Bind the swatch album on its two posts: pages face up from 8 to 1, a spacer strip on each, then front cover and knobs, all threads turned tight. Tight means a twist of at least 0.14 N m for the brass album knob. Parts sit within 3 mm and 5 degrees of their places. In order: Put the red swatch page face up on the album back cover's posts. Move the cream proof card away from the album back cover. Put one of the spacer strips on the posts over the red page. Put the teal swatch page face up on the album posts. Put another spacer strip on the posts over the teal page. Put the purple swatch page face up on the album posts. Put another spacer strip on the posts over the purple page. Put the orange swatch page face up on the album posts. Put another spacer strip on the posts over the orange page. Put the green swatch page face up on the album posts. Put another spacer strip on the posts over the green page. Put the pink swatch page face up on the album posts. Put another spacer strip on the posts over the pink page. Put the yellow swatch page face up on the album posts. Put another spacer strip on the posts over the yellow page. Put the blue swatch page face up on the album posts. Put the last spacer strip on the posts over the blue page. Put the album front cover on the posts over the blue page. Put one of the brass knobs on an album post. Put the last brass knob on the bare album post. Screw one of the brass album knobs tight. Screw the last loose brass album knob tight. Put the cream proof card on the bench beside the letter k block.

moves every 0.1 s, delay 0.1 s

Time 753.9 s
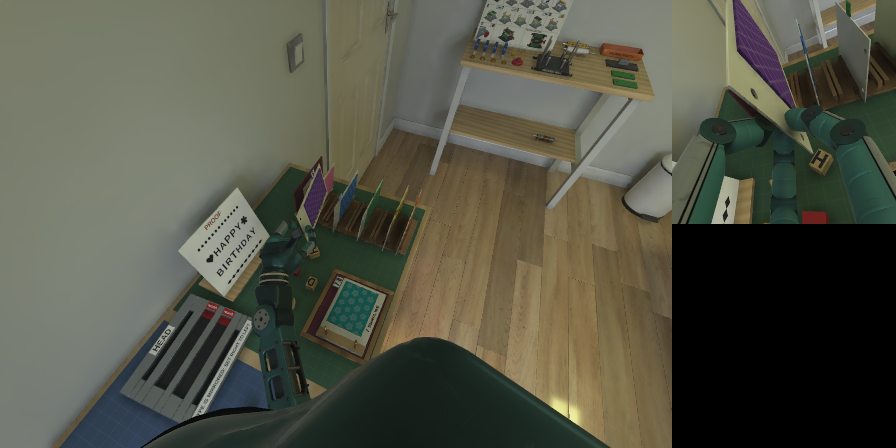C551 R477651363531527591551576460000t500494651i508505652m495503651e489649241 E448552

R473466469504486480500
R472470480502485479500
R471476490501485479500
R469482503498485476500
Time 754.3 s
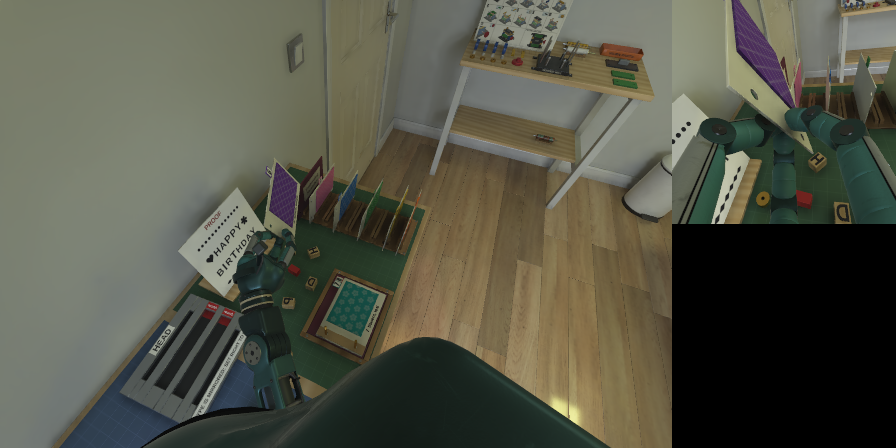C551 R466637350518514597577560477000t500494651i508505652m495503651e493648229 E448552

R469488513495486473500
R479500520491491470500
R492513521487496469500
R512524513483503470500
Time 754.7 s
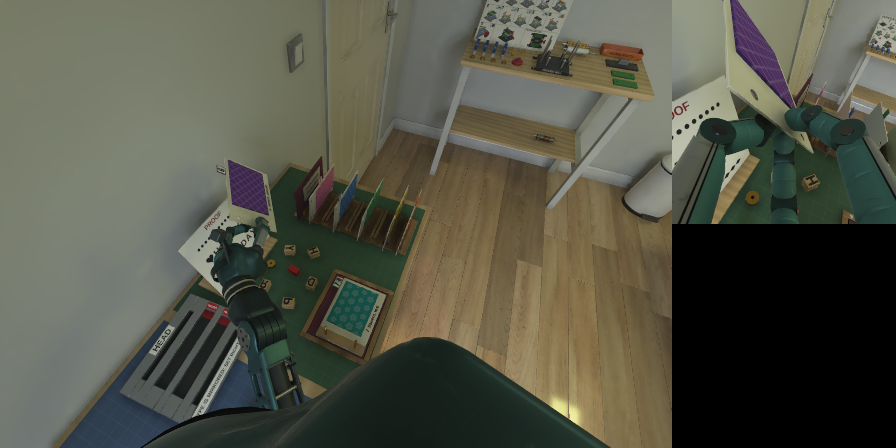C551 R454632353506516599596525490000t500494651i508505652m495503651e490649236 E448552

R528528500481510472500
R539527484480515475500
R544524471479517478500
R546521459479519480500
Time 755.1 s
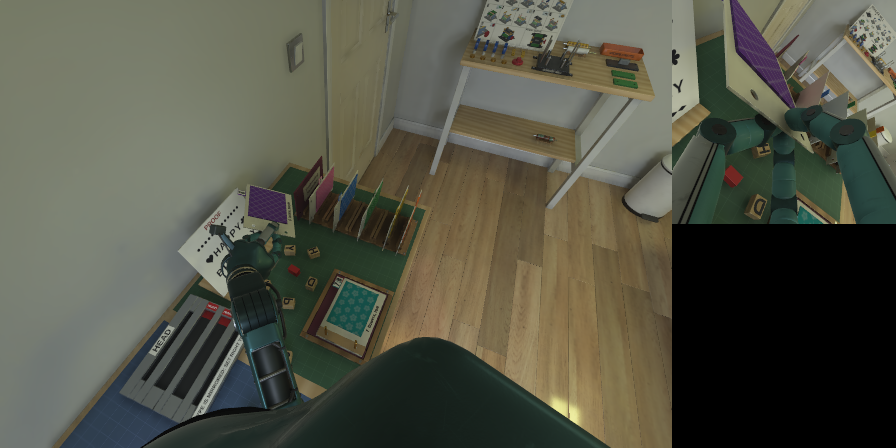C552 R464643354527534590596481478000t500494651i508505652m495503651e488649242 E448552

R545518453480521482500
R542515449481522483500
R538513449483520485500
R528509460487515489500
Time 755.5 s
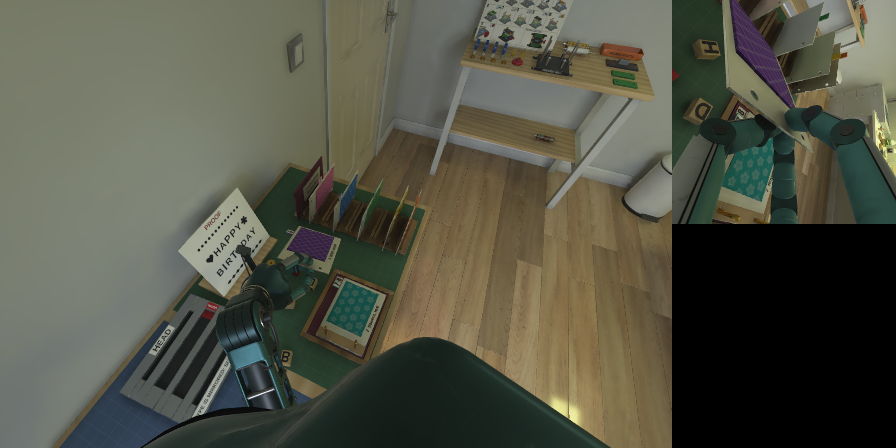C552 R484651335561545566578449463000t500494651i508505652m495503651e489649239 E448552

R517506475492510493500
R507502489
R502501497499502499500
hold
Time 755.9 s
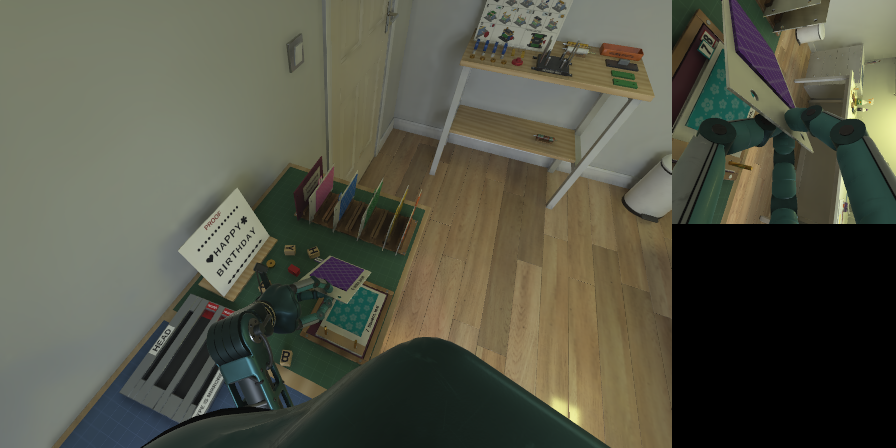C551 R493654323575544550565436459000t500494651i508505652m495503651e490649237 E448552

R499500500
B499500500
B490500501
B476500503
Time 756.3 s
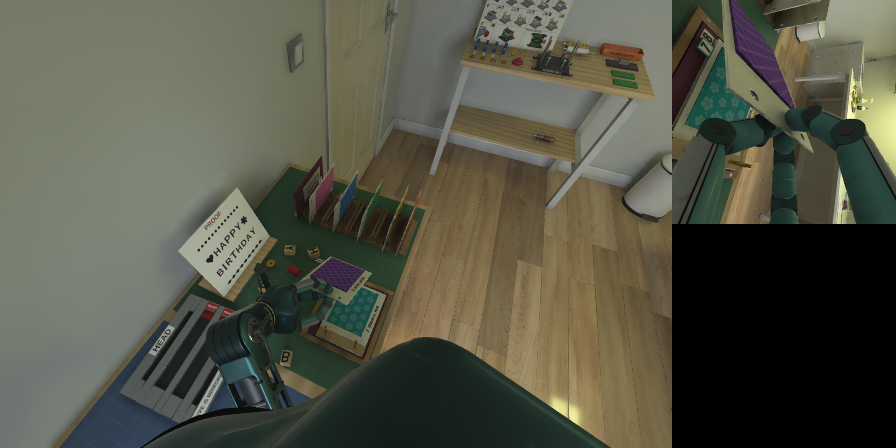C552 R493654322575544549565436459000t500494651i508505652m495503651e490649237 E448552

B463500506
B460500508
B469500508
B485500505
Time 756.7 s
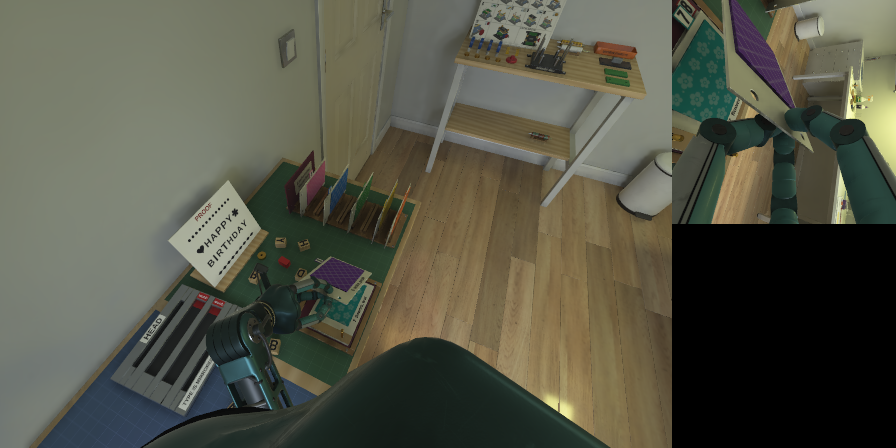C552 R493654322575544549565436459000t500494651i508505652m495503651e490649237 E448552

hold
hold
hold
hold
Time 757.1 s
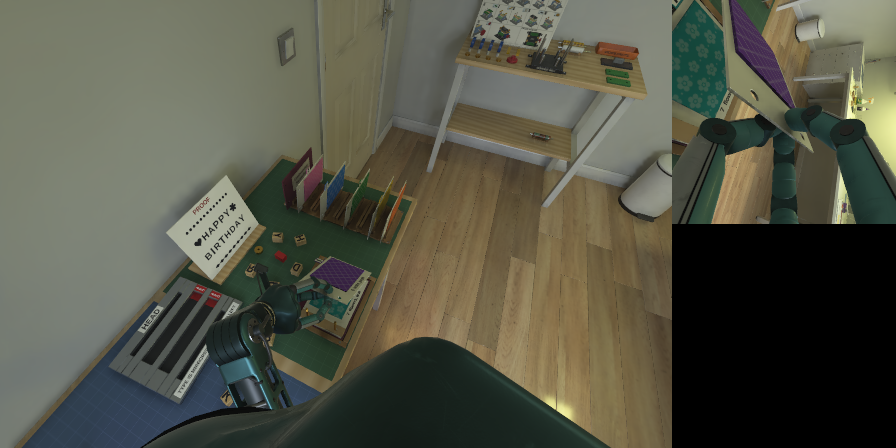C552 R493654322575544549565435459000t500494651i508505652m495503651e491649236 E448552

hold
hold
hold
hold
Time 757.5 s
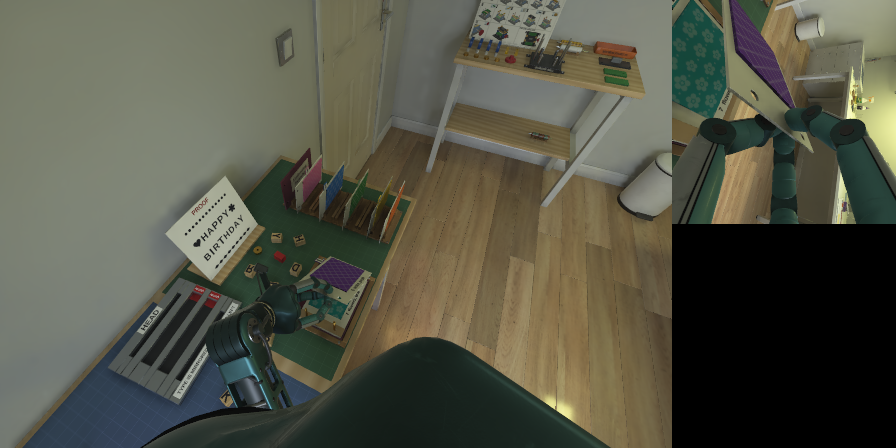C551 R493653323575544549565436459000t500494651i508505652m495503651e489649238 E448552

hold
hold
R501516499
R500531500
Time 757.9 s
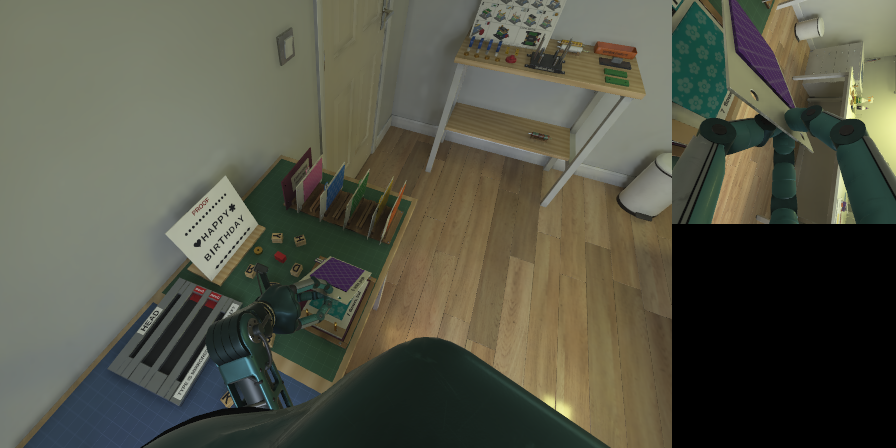C552 R493654322575544549565436459000t500494651i508505652m495503651e490649237 E448552

R500526500
R499510500
hold
hold
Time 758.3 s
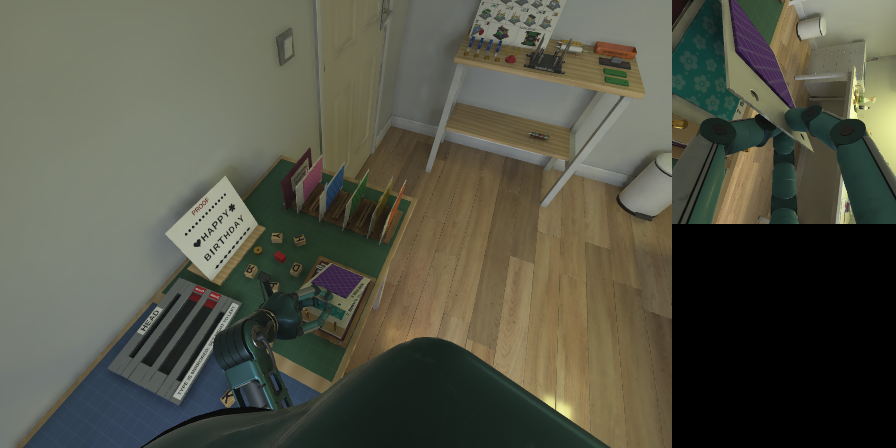C552 R493662323575544549565436459000t500494651i508505652m495503651e492649233 E448552

R499502497501498502500
R497504495502496504500
R498507496502497503500
R499508498
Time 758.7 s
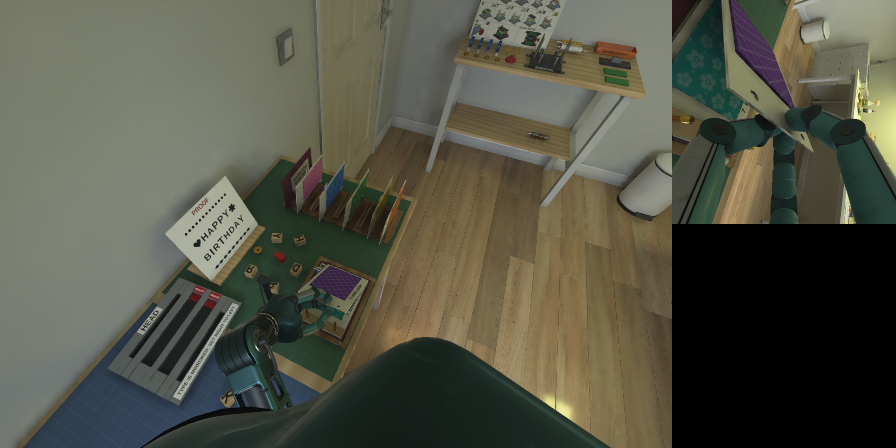C552 R492663322572546552567438460000t500494651i508505652m495503651e493648231 E448552

R499507499500500502500
R499505499498501504500
R498505497496503506500
R498507496493504507500
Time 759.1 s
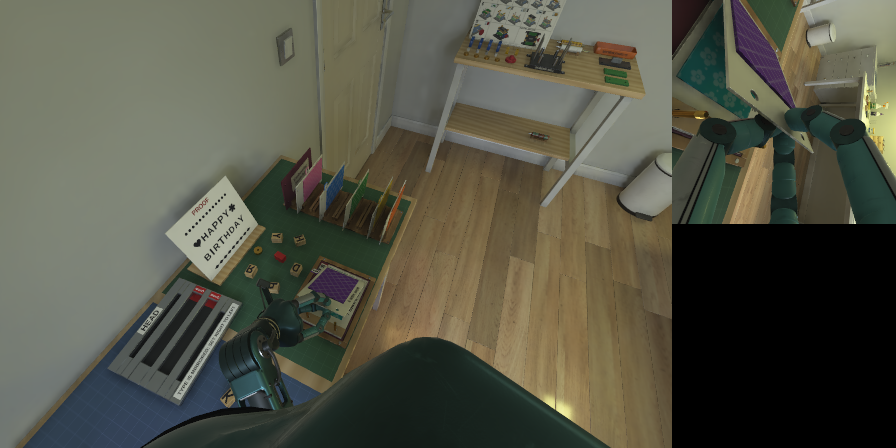C552 R492666321571548552570440461000t500494651i508505652m495503651e494648229 E448552

R498510495490503508500
R497512495488501508500
R498514495486499508500
R498514496486497507500t500528479
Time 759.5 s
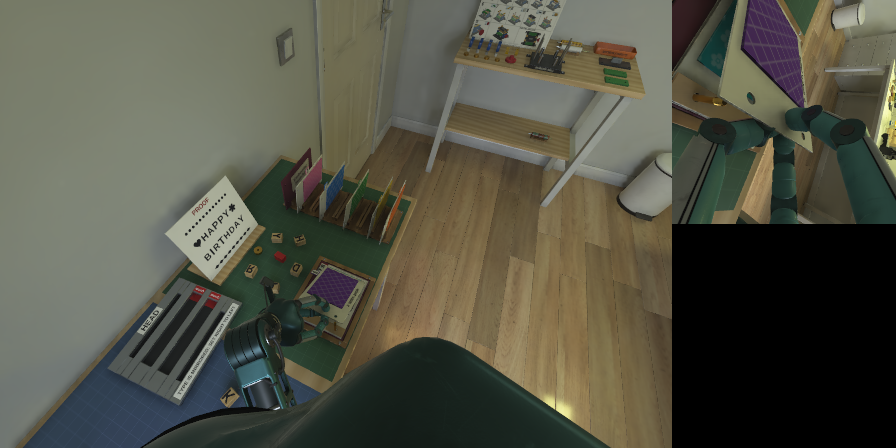C551 R491670319567561542574443465000t500494651i508505652m495503651e492649233 E448552

R499510497490497505500
Rm535480464
hold
hold
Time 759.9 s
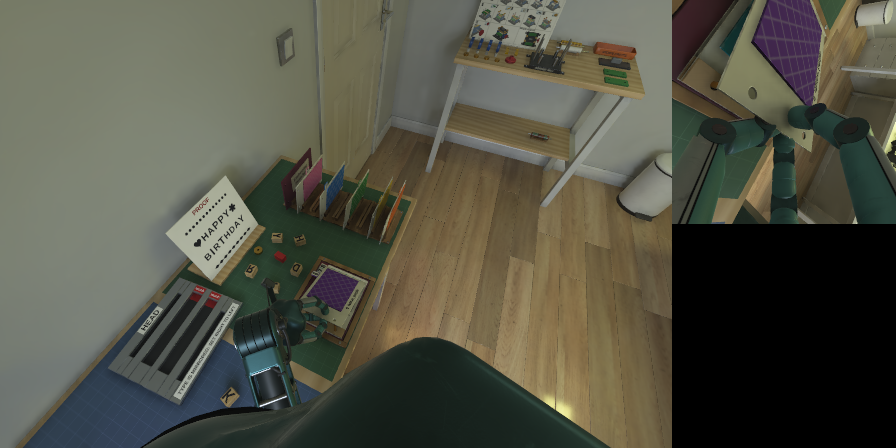C551 R490673318562568538578443473000t500494651i511506653m495503652e491649235 E448552

R500506496497500501500
R499508495498500501500
R499509495499501501500
R500509496499501500500
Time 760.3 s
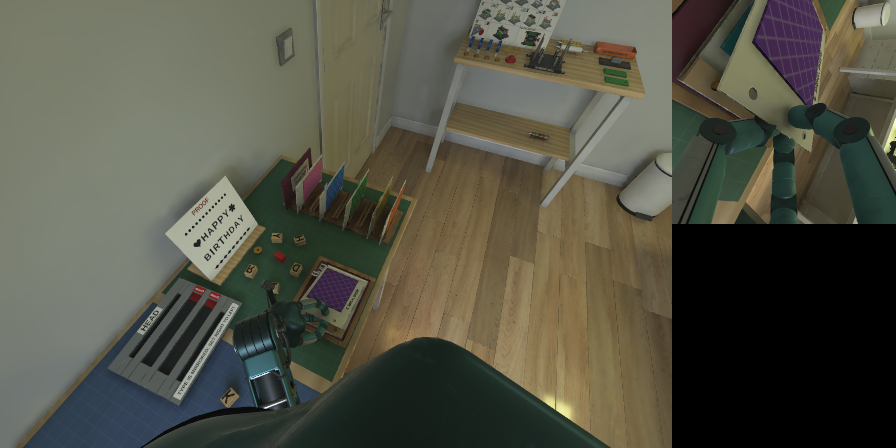C551 R490674317563567540578443473000t500494651i511506653m495503652e492649233 E448552

R500511497500501499500
R500512498502501499500
R500511497
hold
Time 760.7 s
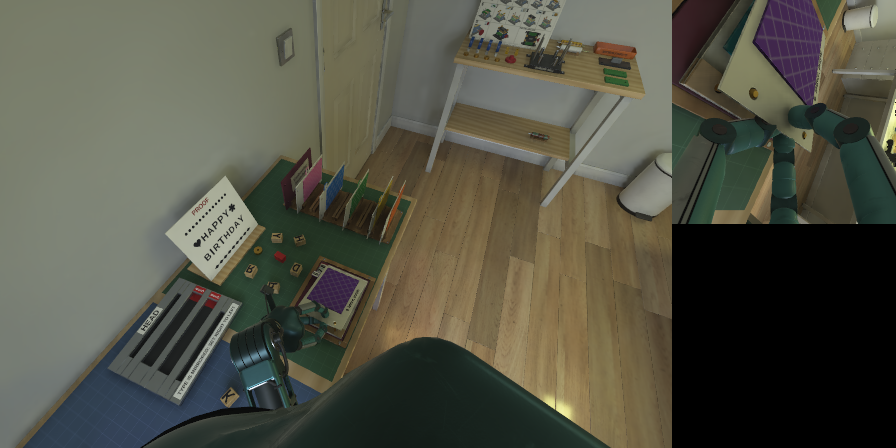C551 R490677317565562543576442469000t500494651i511506653m495503652e494648230 E448552

Ri458476460
hold
R499504498497500502500
R499509498500500500500
R499514497502500499500
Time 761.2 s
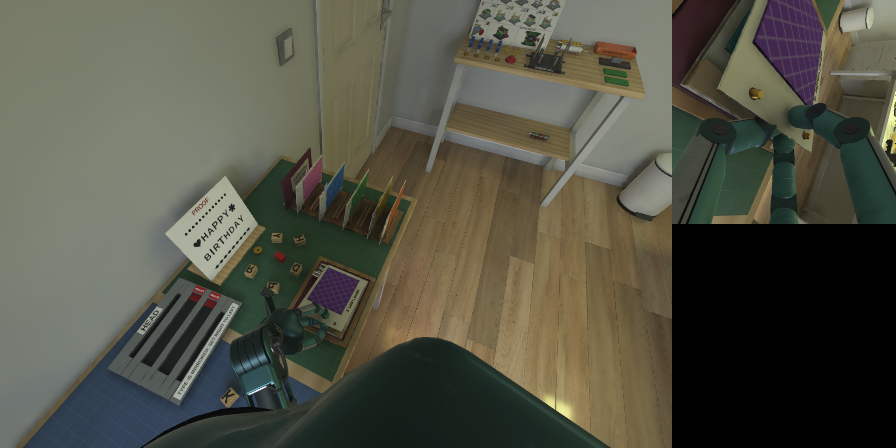C551 R490678317565561544575443468000t500494651i511506653m495503652e494648229 E448552

R499515497503500499500
R499517497502500500500t500527479i459476462
R499517497t500519486i467481472m527485475
R498507498498500501500t500504496i485491490m508495492
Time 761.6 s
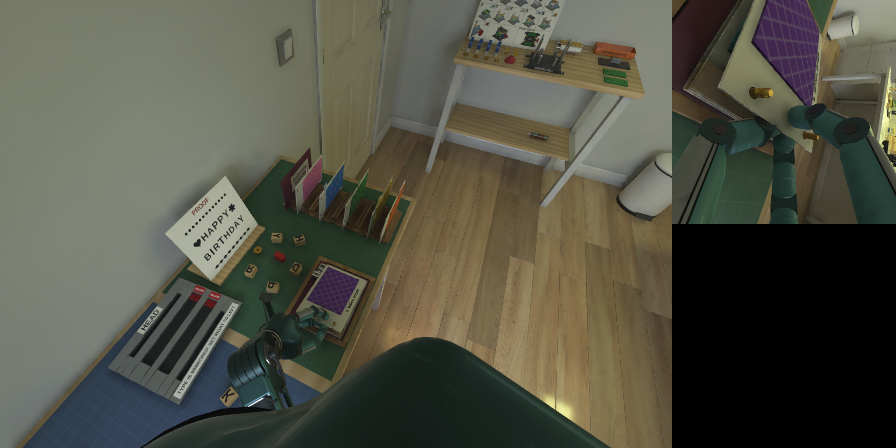C551 R490681317567555549574443463000t500494651i511506653m495503652e496648226 E448552

Rt500492501i500500498m494504500
R499503498t500491502i502501499m492505501
Rt500491502m492505501
Rt500494502m493504501
